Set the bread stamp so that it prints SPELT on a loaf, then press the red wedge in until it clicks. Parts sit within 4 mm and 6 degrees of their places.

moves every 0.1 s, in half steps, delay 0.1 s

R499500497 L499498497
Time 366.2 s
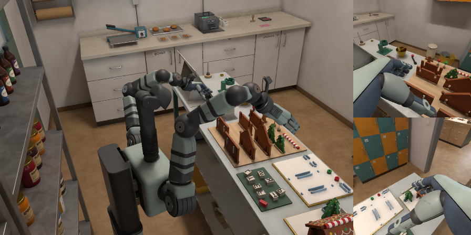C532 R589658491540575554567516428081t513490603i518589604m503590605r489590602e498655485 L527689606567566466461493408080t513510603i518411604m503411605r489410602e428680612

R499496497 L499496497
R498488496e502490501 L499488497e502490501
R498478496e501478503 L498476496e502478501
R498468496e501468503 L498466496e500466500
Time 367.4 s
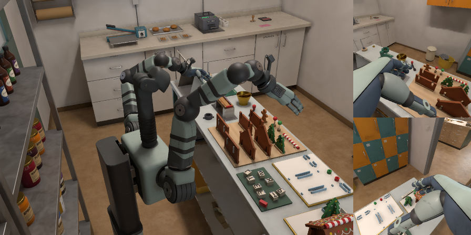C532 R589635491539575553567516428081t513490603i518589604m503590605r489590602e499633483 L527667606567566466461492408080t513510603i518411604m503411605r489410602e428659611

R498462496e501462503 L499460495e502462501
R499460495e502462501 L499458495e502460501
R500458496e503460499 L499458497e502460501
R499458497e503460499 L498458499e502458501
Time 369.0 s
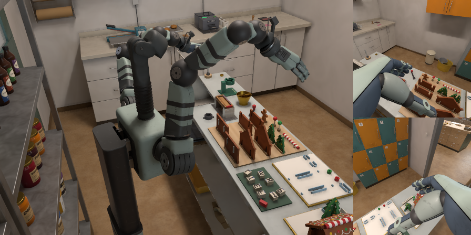C532 R589607491540575553567516428081t513490603i518589604m503590605r489590602e498603485 L527638607567566466461492408080t513510603i518411604m503411605r489410602e428629612

L499496495
hold
hold
B500501497
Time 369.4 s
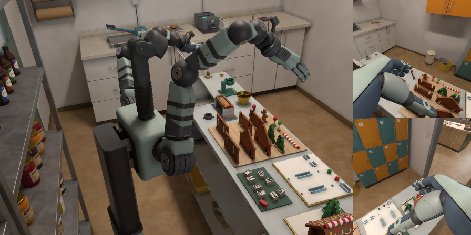C532 R589607491539575554567516428081t513490603i518589604m503590605r489590602e498603485 L527638606567566466461492408080t513510603i518411604m503411605r489410602e428629612

B499503490
B498506482
B498509475
B497511468
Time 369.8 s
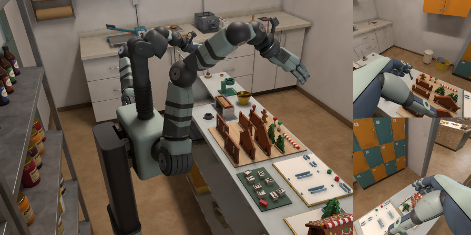C532 R587607486542575552564516425081t513490603i518589604m503590605r489590602e496603484 L531638604565566463457492410080t513510603i518411604m503411605r489410602e432629615

B496513461
B496516455
B496518449
B496520442
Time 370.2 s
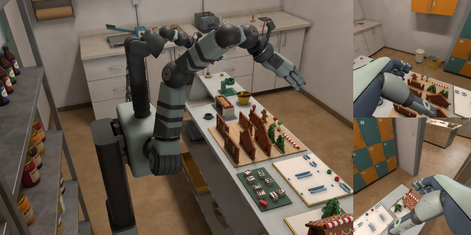C532 R579606472549575545553516417081t513490603i518589604m503590605r489590602e489603483 L540638597560566454445492417080t513510603i518411604m503411605r489410602e443629621

B495521437
B495523433
B494525429
B494526426
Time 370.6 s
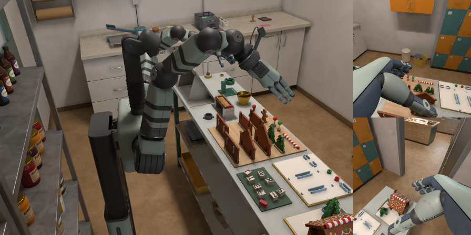C532 R565607454557575534534516407081t513490603i518589604m503590605r489590602e479603483 L553638584549566443429492430080t513510603i518411604m503411605r489410602e463629628

B494526423
B495527420
B494528420
B494528420
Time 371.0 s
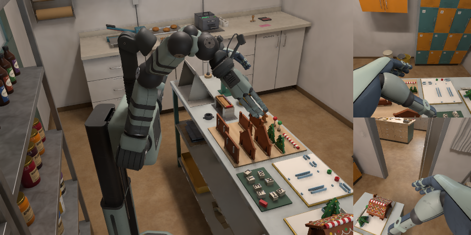C532 R543606437564575519511516402081t513490603i518589604m503590605r489590602e467603486 L563638566534566433414492449080t513510603i518411604m503411605r489410602e487629631

B494528419
B494528418
B494527420
B494526423
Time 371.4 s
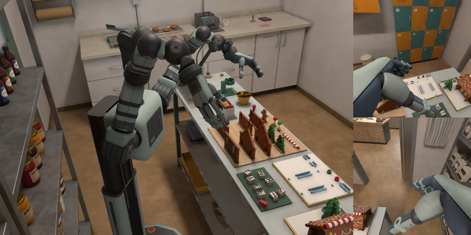C532 R521606427566575505489516402081t513490603i518589604m503590605r489590602e459603491 L569638549518566427405492470080t513510603i518411604m503411605r489410602e505629629

B495525426
B495525429
B495523434
B495521438
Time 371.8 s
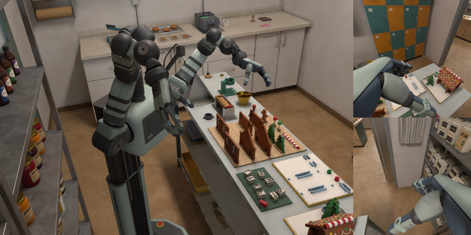C532 R494607421565575488465516408081t513490603i518589604m503590605r489590602e448603500 L570638527499566425400492494080t513510603i518411604m503411605r489410602e531629619

B495519444
B496518449
B496515456
B497513461
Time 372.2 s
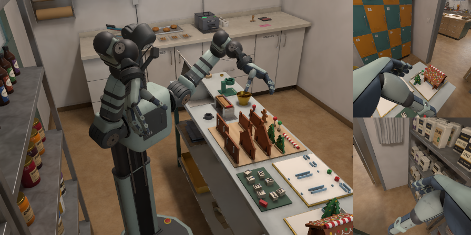C532 R475606422563575478450516415081t513490603i518589604m503590605r489590602e443603506 L568638514487566426401492510080t513510603i518411604m503411605r489410602e545629611

B497511469
B498508476
B499505483
B499503490
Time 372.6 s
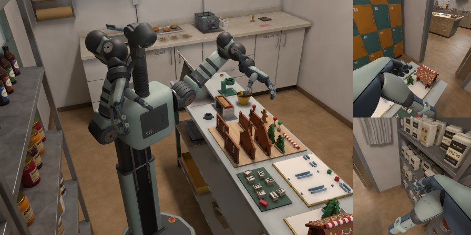C532 R467606423561575473444516419081t513490603i518589604m503590605r489590602e441603509 L566638507481566427402492518080t513510603i518411604m503411605r489410602e551629605

hold
hold
hold
hold
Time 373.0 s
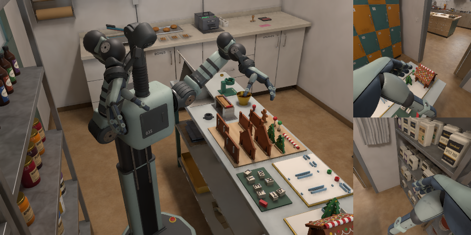C532 R466606422561575472443516419081t513490603i518589604m503590605r489590602e441603510 L566638507481566427402492519080t513510603i518411604m503411605r489410602e551629605

hold
E505501
E524503
E555507
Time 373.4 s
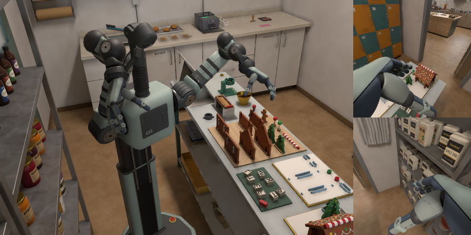C532 R466606423560575472443516419081t513490603i518589604m503590605r489590602e441603510 L566638507481566427402492519080t513510603i518411604m503411605r489410602e551629605

E588512
E615515
E630517
E629517
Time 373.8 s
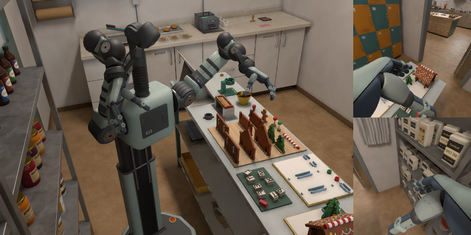C532 R466606423560575472443516419081t513490603i518589604m503590605r489590602e441603510 L566638507481566427402492519080t513510603i518411604m503411605r489410602e551629605

E614515
E586511
E550507
hold
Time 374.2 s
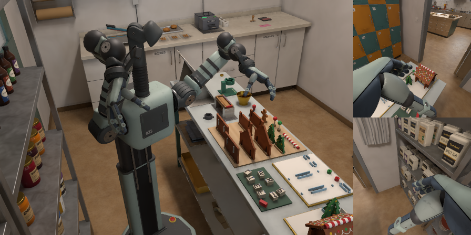C532 R466606423560575472443516419081t513490603i518589604m503590605r489590602e441603510 L566638507481566427402492519080t513510603i518411604m503411605r489410602e551629605

hold
hold
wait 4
Li499500500m500507500r500502500
Li497500500m500525495r500521501
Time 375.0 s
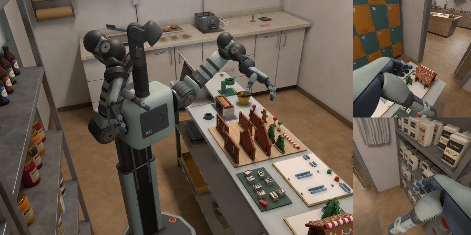C532 R466606423560575472443516419081t513490603i518589604m503590605r489590602e441603510 L566638507481566427402492519080t513510603i518411604m503411605r489410602e551629605

Li496500500m501545478r501546487
Li496500500m502544461r502551465
Lm501528463r502535454
Lm501510478
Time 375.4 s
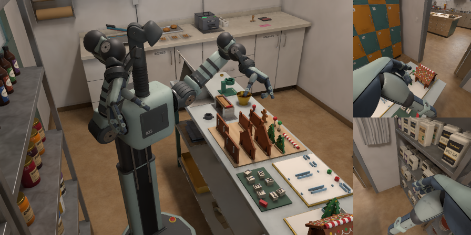C532 R466606423560575472443516419081t513490603i518589604m503590605r489590602e441603510 L566638507481566427402492519065t513510603i514411604m504454586r490454591e551629605

hold
Lm500500497r500500495
hold
L496504496502500502500
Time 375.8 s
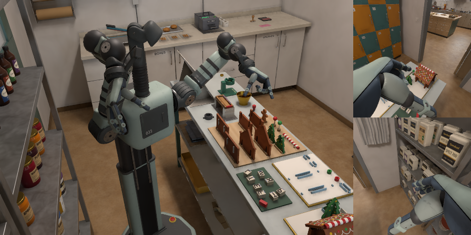C532 R466606423560575472443516419081t513490603i518589604m503590605r489590602e441603510 L566638507481566427402492519060t513511603i513412604m505463563r492466556e551629605

L495516487503498510500
L496534476504498518500e502492482
L499552466508496527500e500488474
L500570460511492537500e502486462
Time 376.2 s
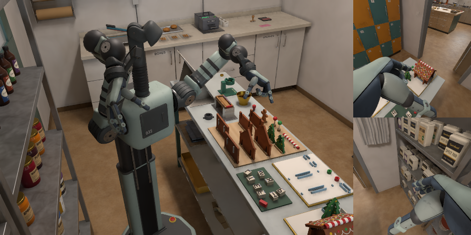C532 R466606423560575472443516419081t513490603i518589604m503590605r489590602e441603510 L566644503475566429403482517060t513511603i513412604m505463562r491466555e551627601

L500588456514486543500e502486452
L502602456518482548500e503486442
L505616462523478552500e504488434
L508628475527472553500e503492428
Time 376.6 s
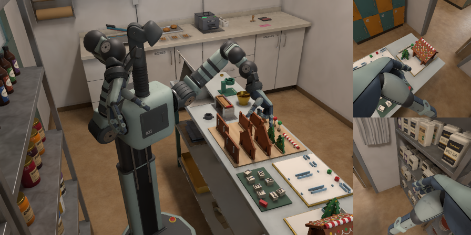C532 R466606422560575472443516419081t513490603i518589604m503590605r489590602e441603510 L566665493460563434415448502060t513511603i513412604m505463562r491466555e552624589

L511636487529466551500e501498424
L514640503534460549500e500504418
L518634520538456544500e498508415
L521628534543456538500e496514413
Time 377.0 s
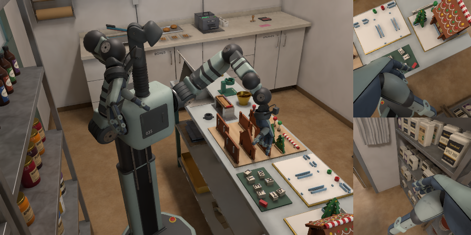C532 R466607422560575472443516419081t513490603i518589604m503590605r489590602e441603510 L570696491453562437446424465060t513511603i513412604m505463562r491466555e552625572

L523620550547456532500e494520411
L525602561548456525500e492526417
L526584571551458517500e489530421
L523564574551464511500e487534424
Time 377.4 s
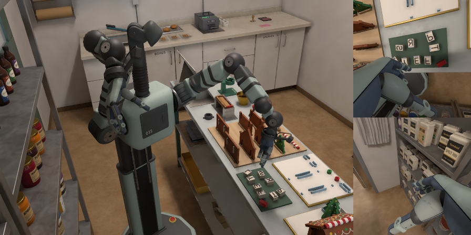C532 R466607422560575472443516419081t513490603i518589604m503590605r489590602e441603510 L576721503458573447482436426060t513511603i513412604m505463562r491466555e550630554

L521546572550468505500e485536428
L520530566548472500500e482536436
L519516560547478496500e483538442
L515504552543482494500e483534450
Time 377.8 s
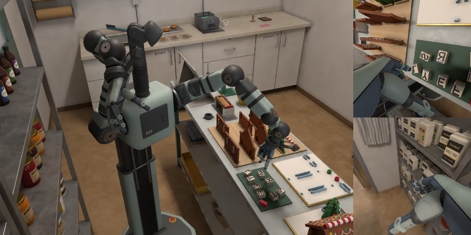C532 R466606423560575472443516419081t513490603i518589604m503590605r489590602e441603510 L581731519466589469504468405060t513511603i513412604m505463562r491466555e546637540

L512496543537486493500e484530460
L509492535531490493500
L506492525525494494500
L503492516516496495500
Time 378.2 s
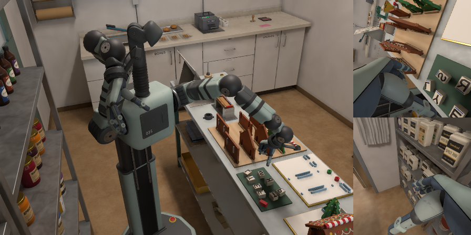C532 R466606422560575472443516419081t513490603i518589604m503590605r489590602e441603510 L585731528472596491512494401060t513511603i513412604m505463562r491466555e543642533

L499496510508498497500
L500498504
L498498502
hold
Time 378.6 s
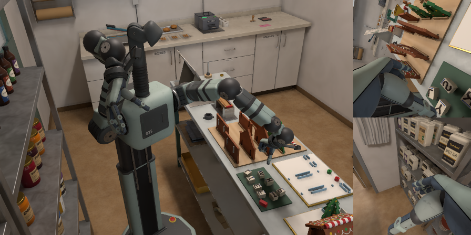C532 R466606422560575472443516419081t513490603i518589604m503590605r489590602e441603510 L585730530474597496514500401060t513511603i513412604m505463562r491466555e542643532

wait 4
L496496502
hold
hold
L498502502i500501500
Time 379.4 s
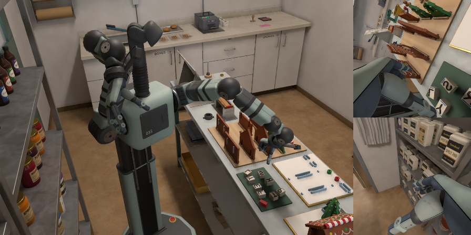C532 R466606422560575472443516419081t513490603i518589604m503590605r489590602e441603510 L585730530474597496514500401060t513511603i513412604m505463562r491466555e542642532

L498510502t500497501i500504501
L496520502t500493501i500507501
L496526502t500490501i500507500
L498526502t500489500i500507499
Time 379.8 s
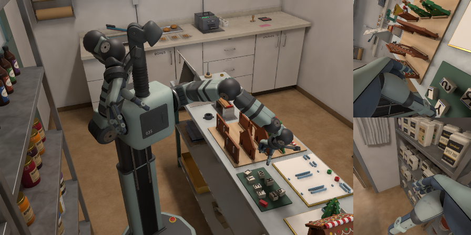C532 R466606422560575472443516419081t513490603i518589604m503590605r489590602e441603510 L585733530474596496514500401051t513506604i513421607m505463562r491466555e543645531

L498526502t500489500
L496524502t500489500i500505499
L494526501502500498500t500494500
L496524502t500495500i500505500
